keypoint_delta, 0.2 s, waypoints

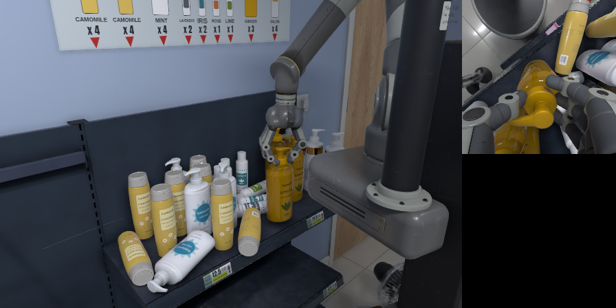R 152 365 993, -5 100 0, -100 -5 0, 41, tips 0 -30 175, 30 18 175, 0 34 178, -30 29 178. Base. Camera 601, -1 33 94, 100 3 0

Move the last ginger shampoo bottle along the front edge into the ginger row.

R500489500486500500515501500t500527490i500496499m500479494r500484495 B500500500
